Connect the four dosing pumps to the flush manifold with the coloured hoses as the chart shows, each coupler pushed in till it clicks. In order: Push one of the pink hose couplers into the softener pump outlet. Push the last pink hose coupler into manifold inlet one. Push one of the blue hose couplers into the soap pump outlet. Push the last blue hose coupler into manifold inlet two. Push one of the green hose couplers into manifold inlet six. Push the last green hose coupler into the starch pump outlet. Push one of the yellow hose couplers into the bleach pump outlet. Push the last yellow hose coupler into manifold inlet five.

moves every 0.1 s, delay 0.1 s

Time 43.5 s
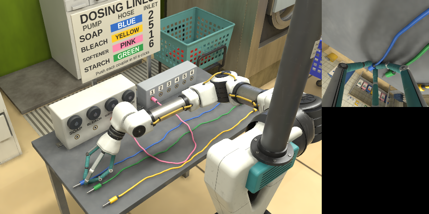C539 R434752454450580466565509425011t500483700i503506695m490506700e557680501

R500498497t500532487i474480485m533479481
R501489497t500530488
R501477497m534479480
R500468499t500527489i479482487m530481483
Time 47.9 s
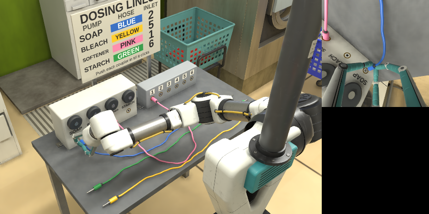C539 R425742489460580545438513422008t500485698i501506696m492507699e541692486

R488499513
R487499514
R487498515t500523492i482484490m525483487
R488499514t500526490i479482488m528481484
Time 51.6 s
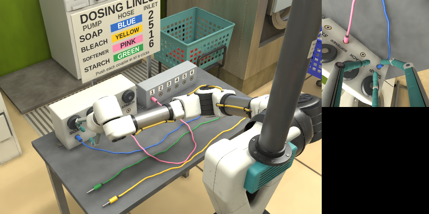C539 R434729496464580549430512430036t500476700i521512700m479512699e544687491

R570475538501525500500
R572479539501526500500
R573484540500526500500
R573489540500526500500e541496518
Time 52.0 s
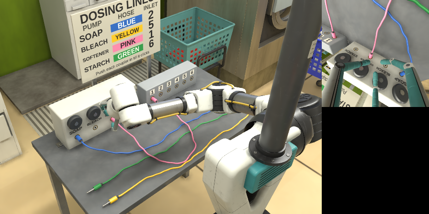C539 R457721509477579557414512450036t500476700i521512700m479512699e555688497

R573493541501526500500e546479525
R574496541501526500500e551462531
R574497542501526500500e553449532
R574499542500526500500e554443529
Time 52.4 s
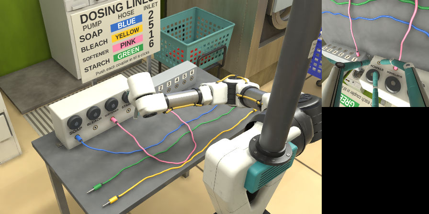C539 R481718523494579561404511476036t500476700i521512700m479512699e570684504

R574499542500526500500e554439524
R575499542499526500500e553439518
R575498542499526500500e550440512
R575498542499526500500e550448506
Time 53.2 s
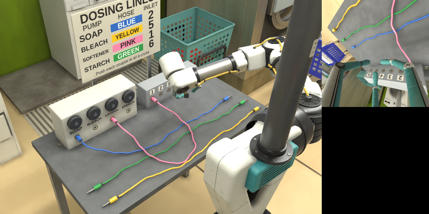C539 R531719551527579556406510532036t500476700i521512700m479512699e602652514

R568528539500526500500
R566536538501525501500
R562538536501524501500
R557536533501522500500
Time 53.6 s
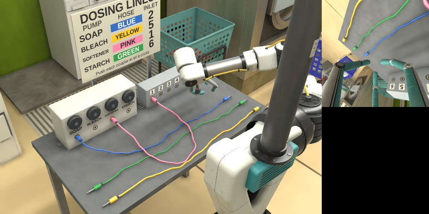C539 R554727563541579545418510557036t500476700i521512700m479512699e613654512

R546530527501518500500
R534522519501513500500e505505498
R522513512501508500500e503501499
R512506505e502502499
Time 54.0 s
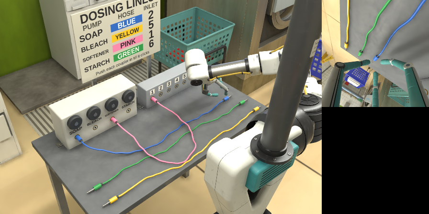C539 R570738573550579536433509573036t500476700i521512700m479512699e616658511

Re502501499
hold
hold
hold
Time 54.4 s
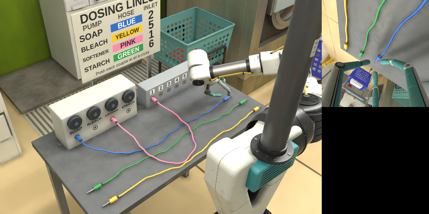C539 R574740574551579535435509576036t500476700i521512700m479512699e616658510

hold
hold
hold
R499497498
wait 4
R500501500
R501505500500500501500
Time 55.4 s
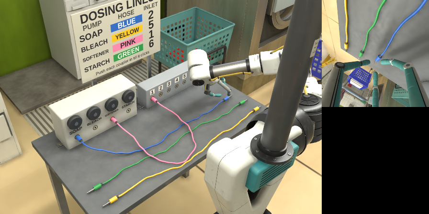C539 R573740574551579535435509576036t500476700i521512700m479512699e616658510

R502510502499500501500
R503514503
R504517503499499501500
R503518503499499502500
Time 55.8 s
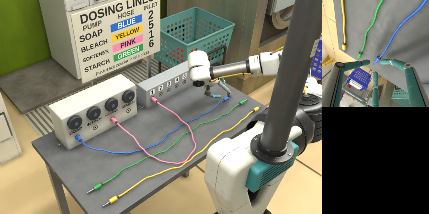C539 R574743575550579534435509576036t500476700i521512700m479512699e616659510

R503515503
R502512502t500503500i497498500m502499500
R501511500t500506500i495497500m504498500
R500511499i495497500
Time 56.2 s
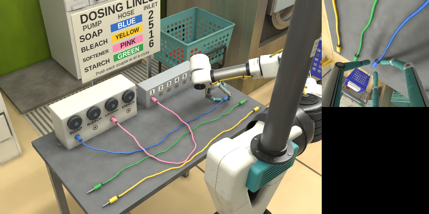C539 R575749577549580533435509575035t500476700i521512700m479512699e616661510

R500512499t500506500i496498500m504498500
R501513499t500506500i497498501m504497500
Rt500506500i499499502
R502508499499500500500t500501499i507502502m504497500
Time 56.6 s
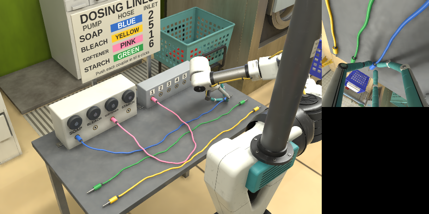C539 R574751577548581534434508575017t500483700i507506697m484509699e615663510

Rt500500499i510502503m504498500
R502506499m504498500
Ri509501504m501500500
R502504498t500512496i496494499m512492495
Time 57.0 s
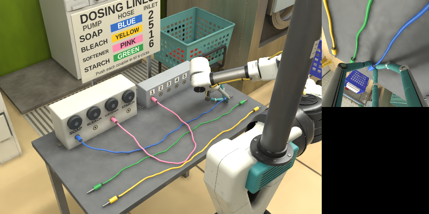C539 R574752577548581533434508575012t500483700i503506696m488507700e615663510

R502497498t500523491i483486492m525485487
R502488499t500531487i473480485m534479481
R501476499m533480481
R500467498t500526490i478483488m528482485
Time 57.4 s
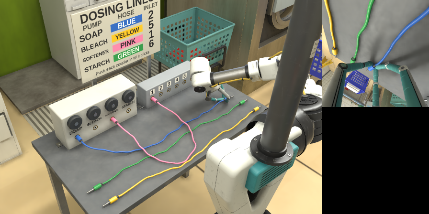C539 R575752577548581533434509575008t500485698i501506696m492506698e616663510

R500472497t500521493i485486492m522486489e506488500
Re501493501
hold
Rm522485489
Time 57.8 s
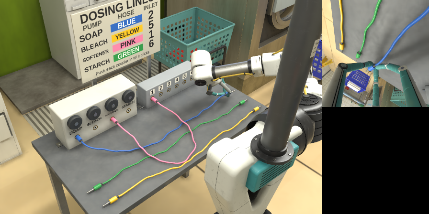C539 R575744577548581533434509575008t500485699i501506696m493507698e618659510

hold
hold
R498493498500497500500
R496487496500494500500
R492476494500488500500
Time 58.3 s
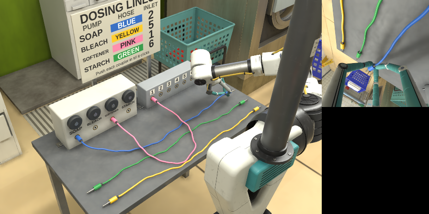C539 R575743577548581533434509575008t500485699i501506696m493507698e618659510

R488466491500483500500
R485456489500477499500
R482449488500473499500e523479494
R480445487500471499500
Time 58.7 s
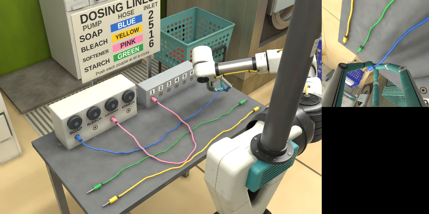C539 R571734575542581541422509562008t500485699i501506696m493507698e623656509

R478446486499470499500
R473452484499469499500
R468461483499469499500
R461473480500469499500
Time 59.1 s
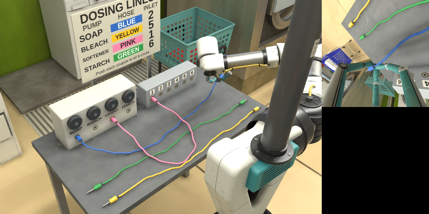C539 R563718572527581552406510534008t500485699i501506696m493507698e630649507

R454484478500469499500
R450492476499469499500e498498501
R448498476499469500500e496497502
R449505477499469500500
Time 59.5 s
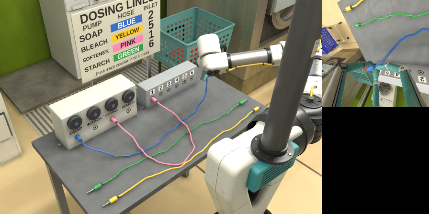C539 R549711566509581558401511500008t500485699i501506696m493507698e631648506

R453514478499469500500
R459525481500469500500
R464536483500469500500
R468543485499469500500t500523492i482485490m523484488
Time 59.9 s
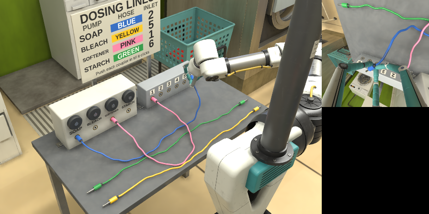C539 R532715560490582557407512467008t500485699i501506696m493507698e629648507

R470547487499469500500t500525490i479483488m527482486
R472546491499471500500t500528488i476481485m530480483
R473543496500475500500t500530487i474480484m532479481e494513501
R476535501500481500500e490509503
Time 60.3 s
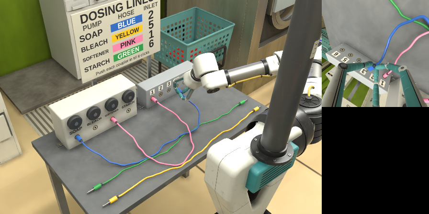C539 R521730555472582550423512437007t500485698i501506696m493507698e630653507

R479528505500487500500t500529488m531479482
R484518506t500526490i478482487m528481485
R489511506t500520493i484486492m521485490
Rm521485489
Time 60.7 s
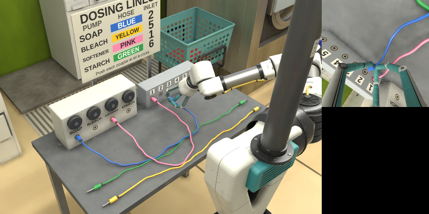C539 R513740557464582544435512425007t500486698i501506696m493507698e625656508

hold
Ri484486491
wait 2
R498499501
R496499503
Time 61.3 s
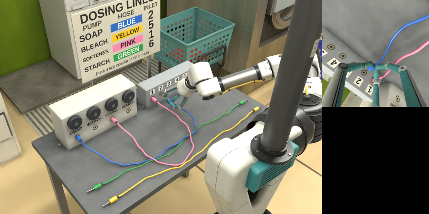C539 R512742558464582544436512424008t500485698i501506696m493507698e624657508

R493498506
R491498508500500499500
R490498510
R490498510
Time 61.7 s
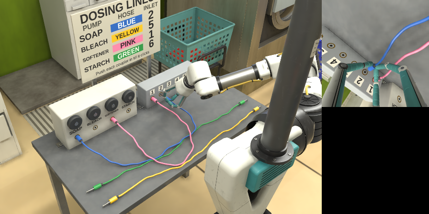C539 R510742560464582544436512424008t500485698i501506696m493507698e622657509

R489498511
R488498512
R487498514
R486498515t500522492i482485490m523484488
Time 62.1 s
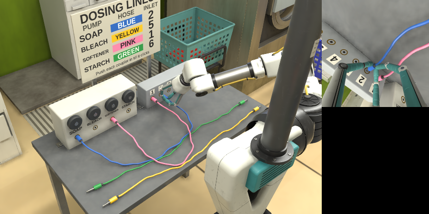C539 R507742563465583543436512424008t500485698i502506696m493507698e618657510

R486498514t500525490i479483487m526481485
R487498514t500528489i474480485m528479483
Rt500529488i472479484m530478482
R493498506
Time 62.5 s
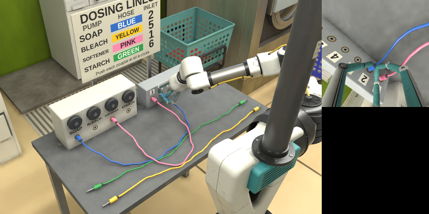C539 R504742567465583543436512424007t500486698i503506696m495508697e614657511

R496498502
R498498500
R501498497
R502498495
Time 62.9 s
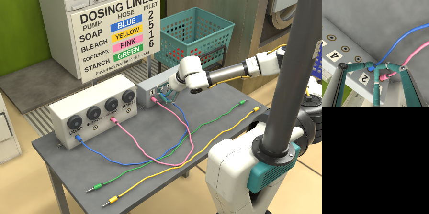C539 R504742567465583543436512425007t500486698i503506696m495508697e614657511

R502498495
R502498495500500500500
Rt500522492i482484490m522483488
hold
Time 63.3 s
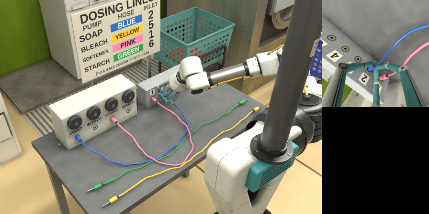C539 R504742567465583544436512424007t500486698i501506696m494507698e615657511

Rt500525491i479483488m526481486
Rt500528489i476481485m530480483
Rt500525490i479483487m526482485
R501499497t500512496i494491496m511490494
Rt500498500i511501502m494500500
Rt500493501i518505503m488504501
Rt500493501i520506503m487504501
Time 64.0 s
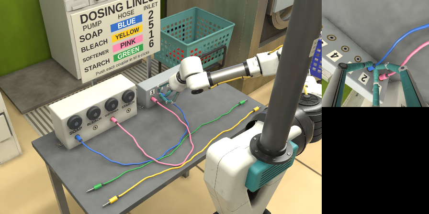C539 R504742566465583544436512424009t500484698i502506696m492507698e615657511

Rt500494501i513505502m490504501
Rt500498501i503502501m497501501
Ri498500500
Rt500501500m501500500
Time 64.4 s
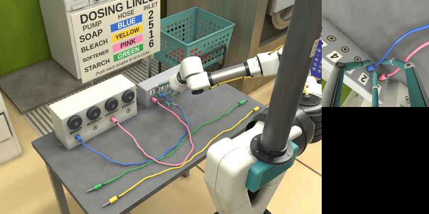C539 R504742566465583543436512424034t500477700i521512699m480511700e615657511

Rm501500500
R501497498
R502494496
R504488494e507492499
R507480492500501500500
R513473490500504500500t500498500i502501500m498501500
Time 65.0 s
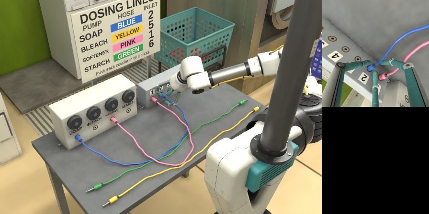C539 R505741565465583543436512424032t500478700i519511699m481511700e616657511

R520467489500509500500
R529466490500515500500
R537466492501521501500
R543470495501526501500
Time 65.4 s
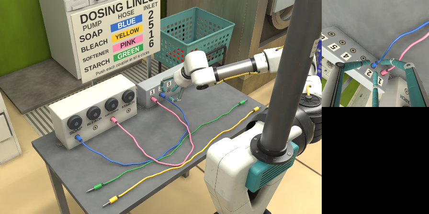C539 R511732563468583546430512430036t500476700i521512699m479512700e621653510

R547473497501530500500
R550478499501533500500
R552484500501534500500e515496494
R554490501501534500500e512496495
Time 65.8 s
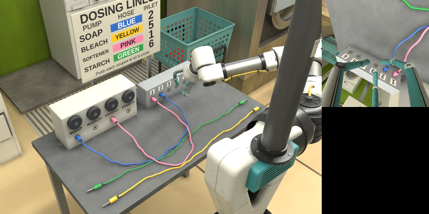C539 R526723563483582554412512455036t500476700i521512699m479512700e628651507

R555494501501534500500e514497494
R556497501501534500500e513500494
R556498501501534500500e513499494
R556500502501534500500
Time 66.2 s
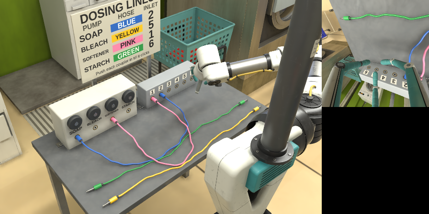C539 R545721564503582558401511490036t500476700i521512699m479512700e632650506

R555502502501534500500
R552507503501534500500
R550514503501534500500
R546523503501534500500
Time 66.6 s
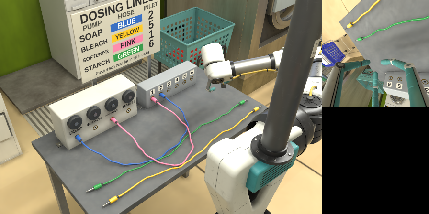C539 R565722565524581553404510527036t500476700i521512699m479512700e635650504

R543531503501534500500
R538535502501532500500
R533535502501529500500
R527529501501524500500
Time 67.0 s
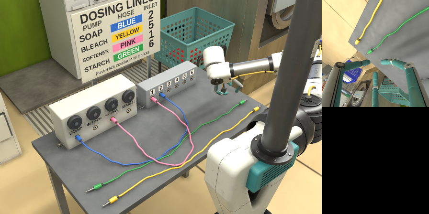C539 R580731566541581541421509561036t500476700i521512699m479512700e634653504

R520522501501517500500e493505503
R513513500501511500500
hold
hold
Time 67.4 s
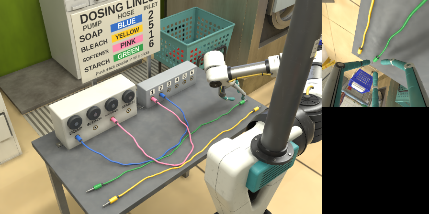C539 R588740566550581532437509577036t500476700i521512699m479512700e632656505

hold
hold
R502505502
R505511505500501500500
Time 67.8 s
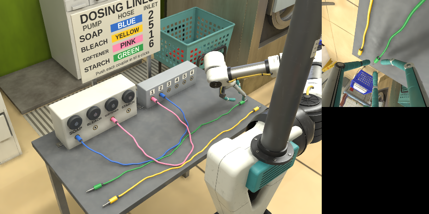C539 R589740566550581531438509578036t500476700i521512699m479512700e632656505

R508519507
R509522508
R508520506
R506515504t500503500i498499500m503498500
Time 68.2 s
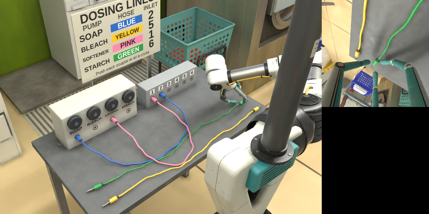C539 R591746569551581530439509579036t500476700i521512699m479512700e631657505

R503512501t500506500i496498500m505497500
R501511500
R500512499t500506500i497498501m505497500
R501513499t500506500i499498501m505497500
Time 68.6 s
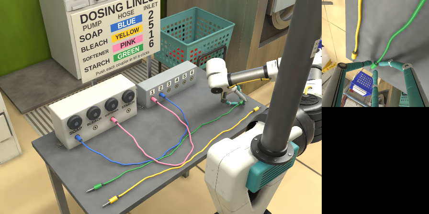C539 R592750570550581530439509579023t500482700i513509698m483509700e631659505

R502511499t500506500i501499502m505497500
Rt500501500i507501503m505497500
Rt500507498i503498502m506496498
R503506499499500500500t500519493i491491497m520488491
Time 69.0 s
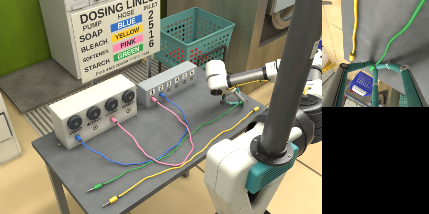C539 R592752569550581531439508579013t500484701i505506696m487507700e630660505

Rt500530487i479484489m532481482
R503504499t500533486i474481485m535479480
R502497500
R502488500t500531487
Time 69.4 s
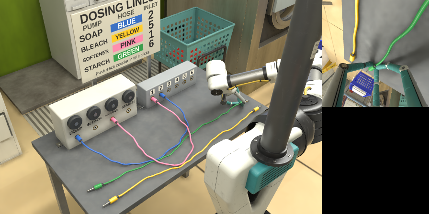C539 R592752569550581530439509578008t500487699i502507695m493508698e630660505

R502476500
R501467498t500527489i479482488m527480485
R500472497t500522492i485486492m521483489
hold
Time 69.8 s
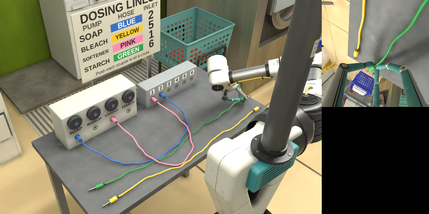C539 R593746570550581530438509578008t500487699i502507695m494508698e632658505

hold
hold
hold
R498497499500498500500
R495495500500495500500
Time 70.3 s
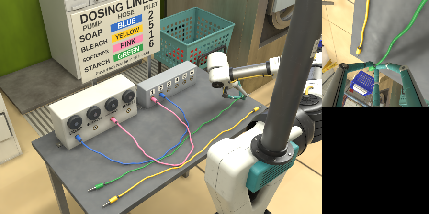C539 R593744570550581530439509578008t500486699i503507695m494508698e633657505

R492493501500489499500
R489491501500483499500e509494496
R486490503500477499500e511494495
R483488504500472500500e515493493
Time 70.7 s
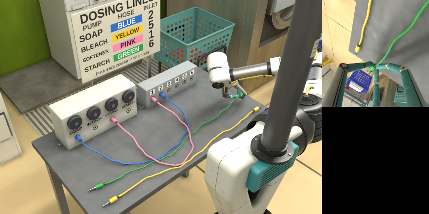C539 R590742571547581535431509572008t500486699i503507695m494508698e634657504

R481489505500470500500e516494492
R480491505500469500500
R479493506500469500500
R479496507500468499500
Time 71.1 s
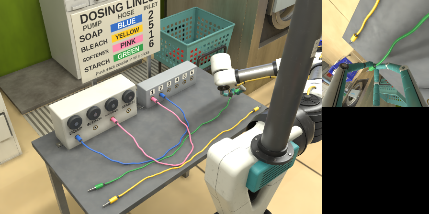C539 R584739573535581548412510547008t500486699i503507695m494508698e639654502

R478497507500468499500
R479498508500468499500
R479498508500469500500
R479498508500469500500
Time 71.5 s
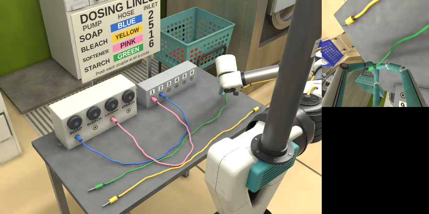C539 R576739577517581556402511514008t500486699i502507695m494508698e643654499

R479498508500469500500
R479498509501468500500
R479498509501468500500
R479498510500468500500
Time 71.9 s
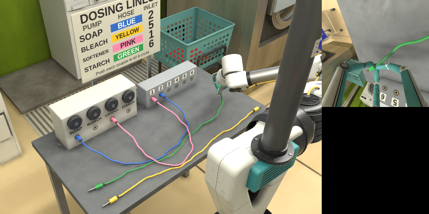C539 R568739580498581559403512480008t500486699i502507695m494508698e647653497

R479498510500469500500
R479498511500470500500e501494500
R479499512500472500500
R478501514500475500500
